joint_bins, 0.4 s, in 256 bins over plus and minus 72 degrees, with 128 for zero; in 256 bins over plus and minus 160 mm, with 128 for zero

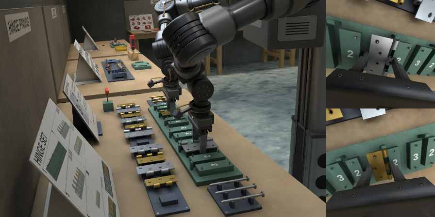R joints 82 16 -123 101 -64 -17 -18, 443 -181 38, 3 -13 -99, 23 -96 13, 50. L joints 74 31 -119 120 -55 -30 4, 353 185 38, 3 -12 -99, 23 -96 13, 65. Torso joints 926. Base. Camera 439 1233 514, 3 -95 -31, -100 -1 -6

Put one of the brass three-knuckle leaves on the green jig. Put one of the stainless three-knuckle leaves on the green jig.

128 128 128 128 128 128 128 151 127 128 128 128 128 127 128 184 128 128 128 128
